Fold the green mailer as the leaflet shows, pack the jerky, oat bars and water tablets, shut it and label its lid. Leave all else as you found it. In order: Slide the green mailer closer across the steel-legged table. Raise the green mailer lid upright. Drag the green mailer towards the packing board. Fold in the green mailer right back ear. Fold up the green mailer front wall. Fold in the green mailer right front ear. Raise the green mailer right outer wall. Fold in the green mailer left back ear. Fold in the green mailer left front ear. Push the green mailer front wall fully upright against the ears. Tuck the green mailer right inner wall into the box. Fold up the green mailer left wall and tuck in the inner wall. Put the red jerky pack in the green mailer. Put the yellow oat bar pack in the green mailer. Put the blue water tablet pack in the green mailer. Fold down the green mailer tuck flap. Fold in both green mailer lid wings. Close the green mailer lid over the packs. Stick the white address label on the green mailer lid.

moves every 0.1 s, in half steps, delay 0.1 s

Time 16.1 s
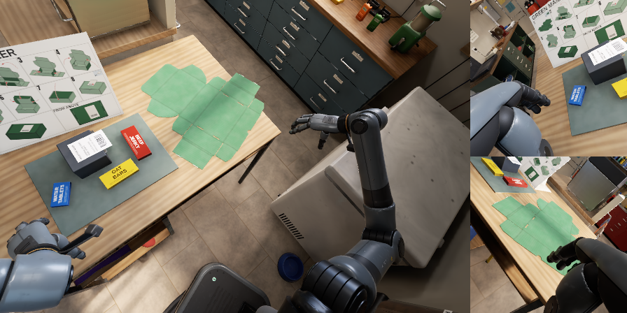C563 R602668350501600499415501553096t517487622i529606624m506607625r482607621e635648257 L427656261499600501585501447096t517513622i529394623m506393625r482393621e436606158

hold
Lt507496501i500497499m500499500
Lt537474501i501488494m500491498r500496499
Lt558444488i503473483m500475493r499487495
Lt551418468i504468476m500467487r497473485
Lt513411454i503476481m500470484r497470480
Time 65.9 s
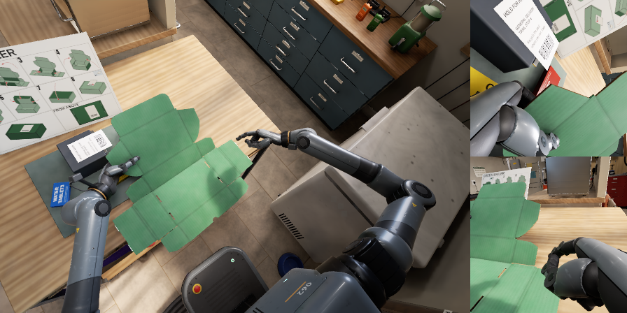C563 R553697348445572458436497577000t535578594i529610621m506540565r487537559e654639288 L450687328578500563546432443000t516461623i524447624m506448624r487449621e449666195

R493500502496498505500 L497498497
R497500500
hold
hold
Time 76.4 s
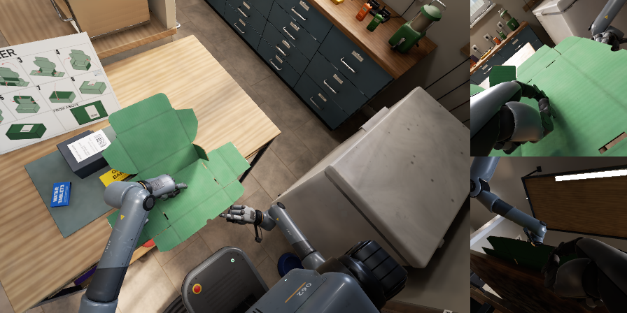C563 R534736290404523512477403503000t535578594i530610621m506540565r487537559e616690230 L480711305505600504420507440000t535423594i530389620m506460564r487462559e451666203

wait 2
R500502500
hold
R500502503
R500504503
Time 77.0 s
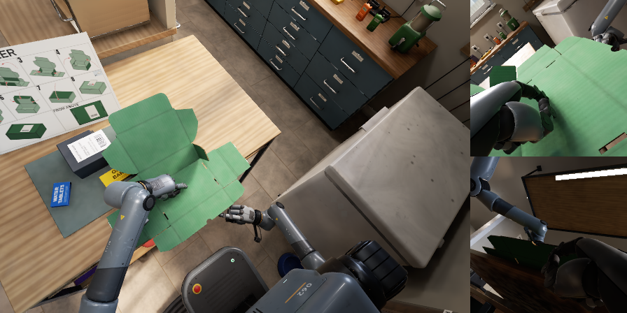C563 R534736289404524512476403503000t535578594i530610621m506540565r487537559e616690230 L480711305505600504420507440000t535423594i530390621m506460564r487462559e451666203

hold
Li499511503
hold
R499500502
R492498503 L497518497
R479496509 L497520497
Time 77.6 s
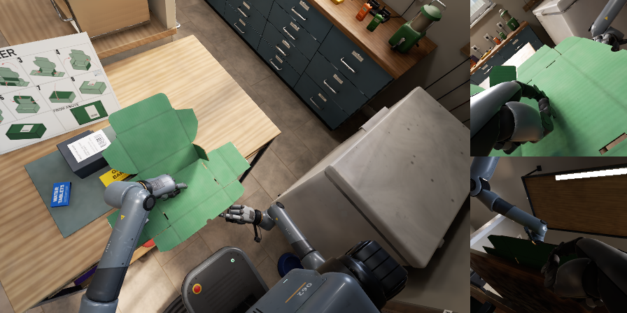C563 R534736290404524512476403503000t535578594i530610621m506540565r487537559e616690230 L480711305505600504420507440000t535423594i530390620m506460564r487462559e451666203

R475480510502502504500 L497522497
R479456509502504513500 Li499511504
R482436511501506514500
R482426521500508503500e523490480 Li499512504
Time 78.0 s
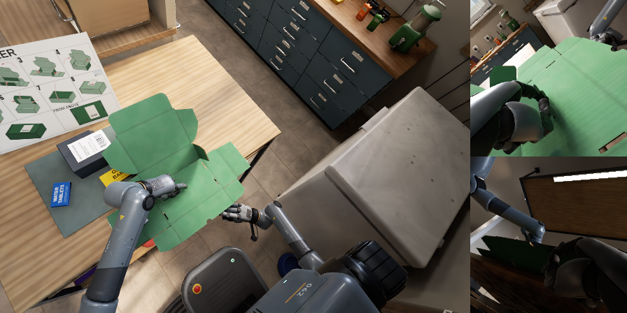C563 R529729291403518514482402502000t535578594i529609621m506540565r487537559e614690227 L480711305506600505420508441000t535423594i530389620m506460564r487462559e451667203

R480426535496512483500i500502499e559482490
R476434548490514462500i501507497e584472501
R476450548485516447500i501508497e595466522
R481466540483516443500i501507498e608456559
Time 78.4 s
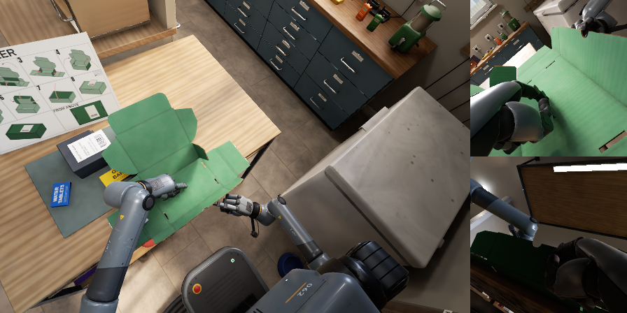C563 R525715299410537521464407508000t535578594i529605622m506540565r487537559e631685229 L480711305506600505420508440000t535423594i530390621m506460564r487462559e451667203

R488478529485514453500i501507497e601450591
R493488520489510470500
R491496513493506481500i500503498
R483494507495504485500
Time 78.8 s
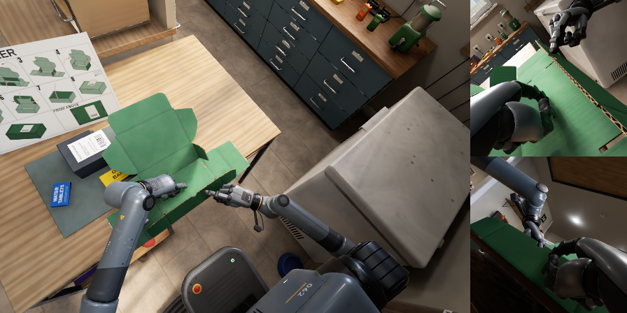C563 R524712304427564523439423519000t535578594i530611620m506540565r487537559e648673250 L480711305506600505420508440000t535423594i530390621m506460564r487462559e451667203

R489498506493504486500i500502499e528388697 Li499513503
R505506510i500502500e514424615
R515508510502502501500e508496491
R513510506503500508500e505528449
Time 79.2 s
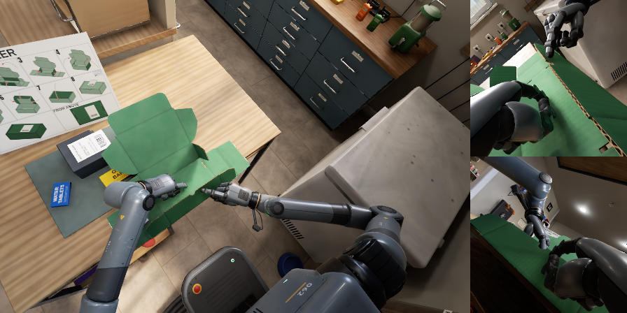C563 R523711304432569522434428522000t535578594i530614619m506540565r487537559e653661271 L480711305506600505420508440000t535423594i530389620m506460564r487462559e451667202

R510508498505498510500i500498501e501518469 L500520494
R504506493504496511500e498498506 Li499514504
R504510490502494513500i500496502e496480541 Li499514504
R520526480503486521500i500496502e488466569
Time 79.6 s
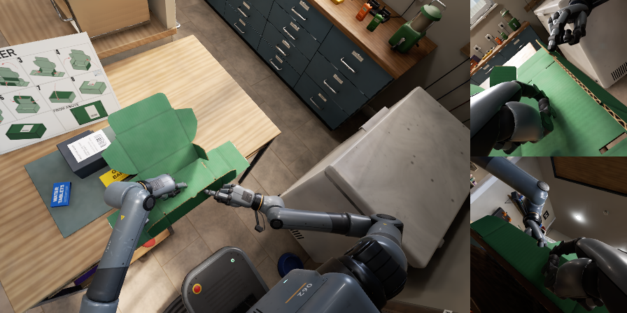C563 R525711303425562522440422517000t535578594i530614619m506540565r487537559e653660272 L480711305506600505420508440000t535423594i530390620m506460564r487462559e451667203

R539538468505474528500i500495502 Li499513505
R562544477504470522500 Li499515505
R583550506502472507500i500497501 Li499514505
R589544538500478497500i500499500
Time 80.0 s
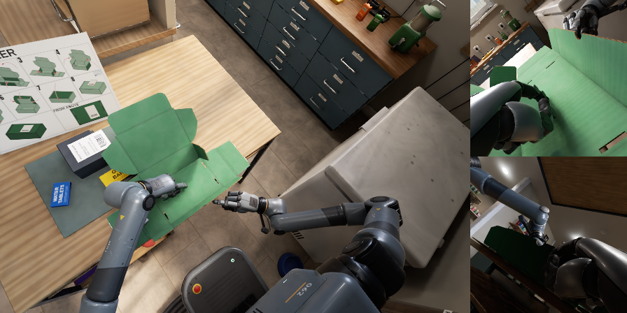C563 R535718297413549509452413505000t535578594i529610621m506540565r487537559e650654284 L480711305506600505420508440000t535423594i530390621m506460564r487462559e451667203

R584532562499484492500i500501500
R559520554499492492500i500501499 L497522495i499512504
R525510527498498496500 Li499512503
R502504507498500499500 Li499513503
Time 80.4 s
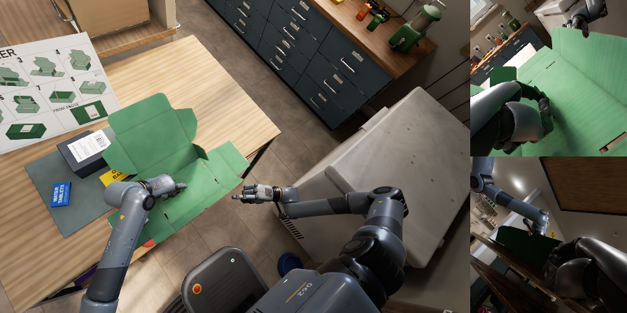C563 R551723306415552500448415500000t535578594i529610621m506540565r487537559e650649287 L480711305506600505420508440000t535423594i529391621m506460564r487462559e451667203

hold
Li499513503
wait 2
R497500503 Li499513504
hold
R497502503
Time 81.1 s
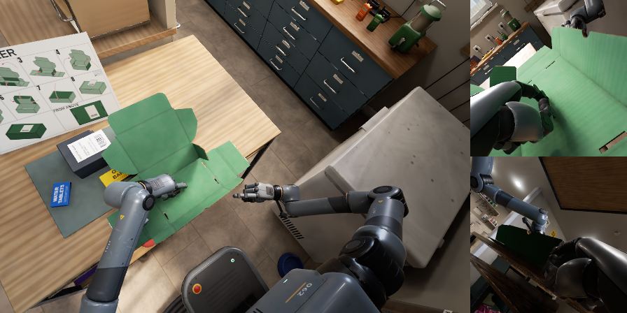C563 R551724307415553500447415500000t535578594i529610620m506540565r487537559e650649287 L480711305506600505420508440000t535423594i530390620m506460564r487462559e451667203

hold
hold
R527486539500492484500 L500518494
R546472575501484472500 L500516494
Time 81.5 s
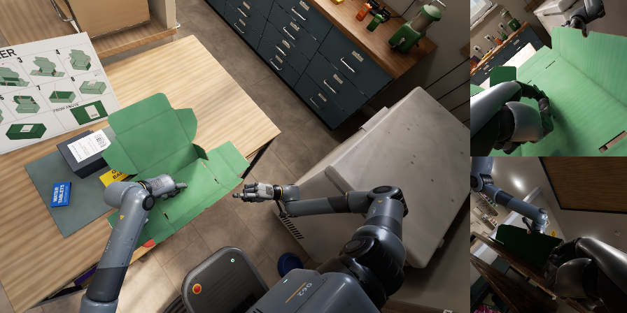C563 R553723310418557498443418499000t535578594i529610620m506540565r487537559e650646289 L480711305506600505420508440000t535423594i530390620m506460564r487462559e451667203

R510466586501484477500
R460466579501486490500 L497516495i499513504
R426466560501484493500
R412466540502482486500
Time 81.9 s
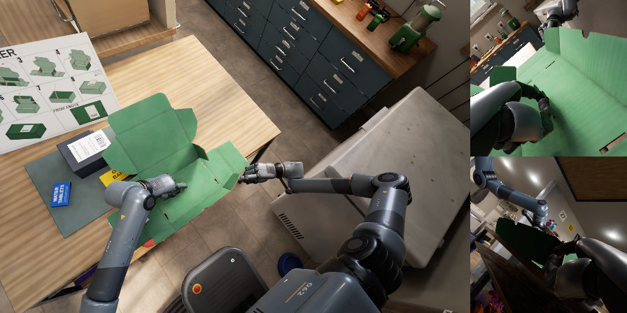C563 R548716326426566489435425490000t535578594i529609620m506540565r487537559e645641297 L480711305505600504420507440000t535423594i529390621m506460564r487462559e451666203

R414474504504478480500e456486544
R417482473506470478500
R437490466513462476500
R457496468520456477500
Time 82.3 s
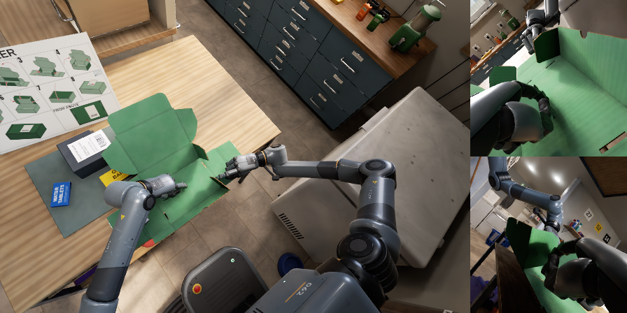C563 R532712323441578478428437470000t535578594i529609621m506540565r487537559e635638306 L480711305505600504420507440000t535423594i530390621m506460564r487462559e451667203

R471502469524450481500i500500501
R480506474524448484500
R489506482516464488500i500501500
R496502499508482494500
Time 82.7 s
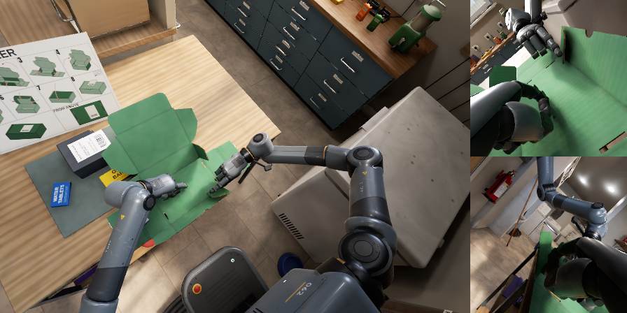C563 R528713318459588475437453438000t535578594i529609621m506540565r487537559e624634313 L480711305506600504420507440000t535423594i530390621m506460564r487462559e451667203

R501482535i500502499
R510466570
R541466578
R568480565i500499500
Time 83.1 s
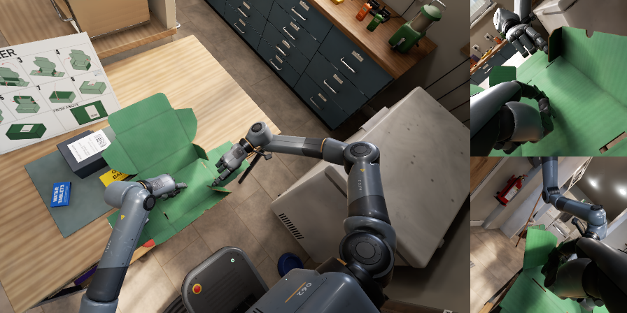C563 R532707329460588475438454436000t535578594i530611620m506540565r487537559e622632314 L480711305506600504420507440000t535423594i530390621m506460564r487462559e451667203

R571492543497504503500
R560502523493512505500
R549512505485528514500
R539518492479544521500e560506465
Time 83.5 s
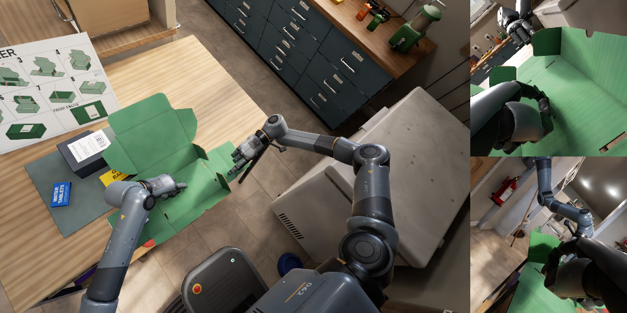C563 R545707335453584475435447446000t535578594i530610620m506540565r487537559e630631311 L480711305506600504420507440000t535423594i530390621m506460564r487462559e451667203

R533522484476550527500e558508461 Le497492503
R528522480478552528500
R527524478479552530500
R529528475484550534500
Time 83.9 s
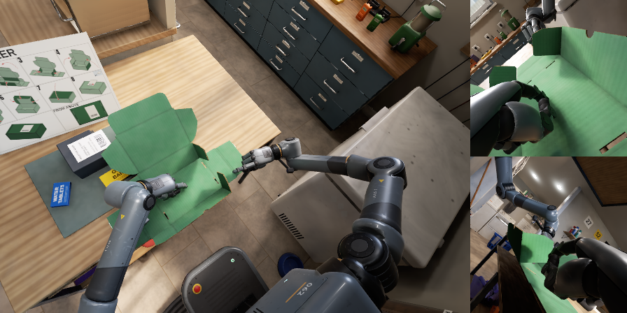C563 R552711331428568485434427483000t535578594i530610620m506540565r487537559e642634301 L480711305505600504420507440000t535423594i530390621m506460564r487462559e451666203

R542548470490548539500
R553570467496548541500
R559584466501546541500
R553582469505540534500
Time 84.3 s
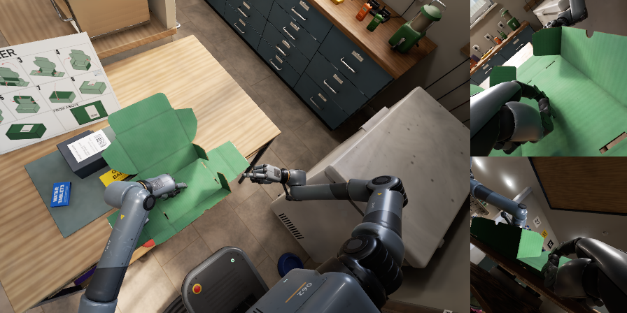C563 R562723325410543512458410506000t535578594i530610620m506540565r487537559e647650291 L480711305505600504420507440000t535423594i529390621m506460564r487462559e451666203

R533554478504524520500
R509520492502508507500
hold
hold
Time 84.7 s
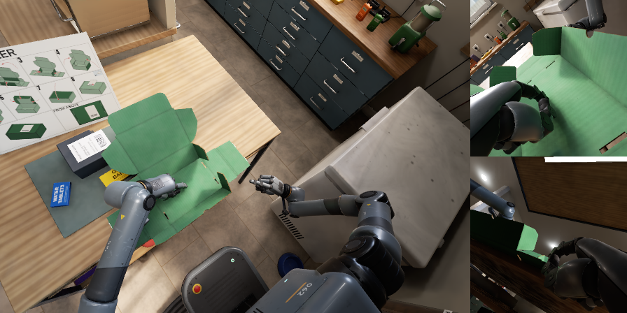C563 R567730322409534522467406508000t535578594i530610620m506540565r487537559e645658286 L480711305506600504420507440000t535423594i530390621m506460564r487462559e451666203

hold
hold
R497498500
hold
hold
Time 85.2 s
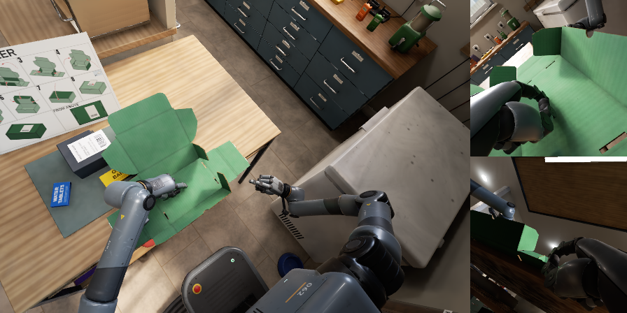C563 R566729322409534522466406508000t535578594i530610620m506540565r487537559e645658286 L480711305506600504420507440000t535423594i529390621m506460564r487462559e451666203

hold
Rt500498503m500500501
Rt499484515i500499501m500499512r500498505 Li499512504
Rt494457529i499495503m500511540r501500529
Rt489434528m500542555r499521555
Rt486432515i500497502m500565545r496557555
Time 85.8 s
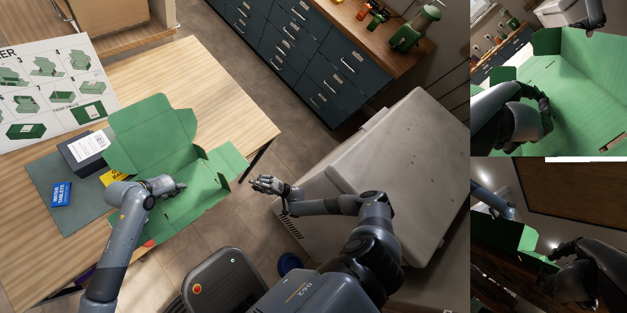C563 R566729322409534522466406508020t530541622i529607623m506549604r488536589e645658286 L480711305506600504420507440000t535423594i530390621m506460564r487462559e451666203

Rt488454503m500556521r495563534 Li499512503
Rt491470496
Rm500511499r498518499
Rt498491497r499512498
